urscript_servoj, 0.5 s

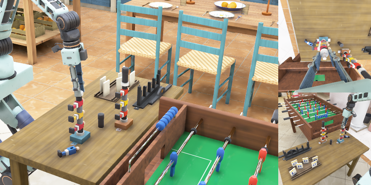R joints 12 22 -8 90 8 62 -33, 542 -150 235, 12 3 -99, -18 98 0, 32. Torso joints 255. Base. Camera 1251 -1414 931, -30 85 -44, 93 36 4
servoj([0.2099, 0.3803, -0.1408, 1.5747, 0.1326, 1.0848, -0.5736])
rq_move(195)
set_torso([0.255])
set_base([0.000, 0.000, 0.0000])

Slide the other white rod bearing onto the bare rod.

servoj([0.2100, 0.3844, -0.1398, 1.5909, 0.1337, 1.0626, -0.5749])
rq_move(254)
